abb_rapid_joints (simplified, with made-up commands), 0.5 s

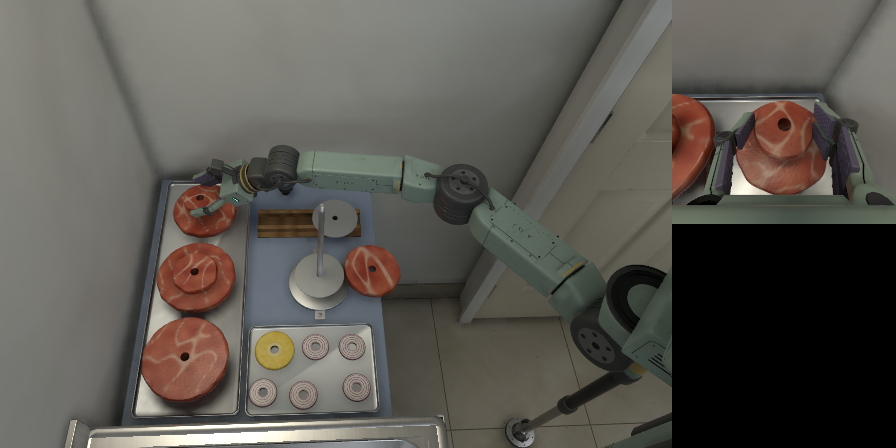R joints 14 90 -94 50 -90 33 -5, 1061 236 95, 67 45 -60, 62 -78 10, 73. Torso joints 606. Base. Camera 388 591 1089, 33 -43 -84, -75 -66 4
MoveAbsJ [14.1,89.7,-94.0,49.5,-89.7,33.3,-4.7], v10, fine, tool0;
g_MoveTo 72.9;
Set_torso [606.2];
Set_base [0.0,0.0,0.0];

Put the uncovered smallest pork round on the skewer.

MoveAbsJ [2.1,101.6,-94.1,38.8,-83.5,61.2,5.2], v300, fine, tool0;
g_MoveTo 69.3;
Set_base [-0.1,-0.1,0.0];
